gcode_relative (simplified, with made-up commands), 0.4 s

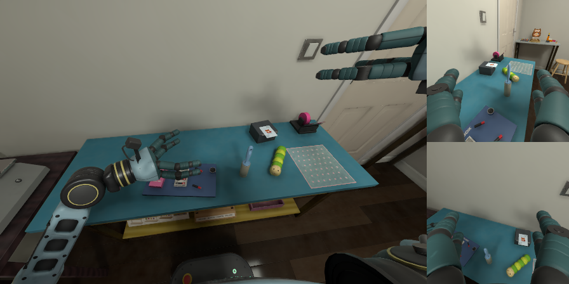R 381 -289 478, 87 36 -33, 37 -93 -4, 112, tips 19 -66 131, 19 66 131, -19 66 131, -19 -66 131. L 394 36 251, 42 -90 -12, -91 -42 -1, 112, tips 19 66 131, 19 -66 131, -19 -66 131, -19 66 131. Base. Camera 130 -10 558, 68 -9 -73, -13 -99 0

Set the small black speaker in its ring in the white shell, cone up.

T1 G91 G1 X0.5 Y-1.0 Z-0.4
T2 G91 G1 X0.8 Y-0.9 Z-0.3
